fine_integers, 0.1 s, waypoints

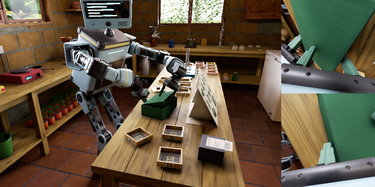R 435 -14 816, 18 45 -87, 98 4 22, 0. L 562 30 871, -27 -45 -85, 95 1 -30, 70. Base. Camera 1174 -1102 1406, -55 75 -37, 81 58 -2
43541,-1372,81571,-19443,-21245,-6957,0,56174,2972,87069,19799,21521,-8047,6955,0,0,0

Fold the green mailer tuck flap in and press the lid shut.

43589,-1384,81584,-19629,-21137,-6967,32,56150,2937,86896,19893,21469,-7869,6913,-41,-65,-3
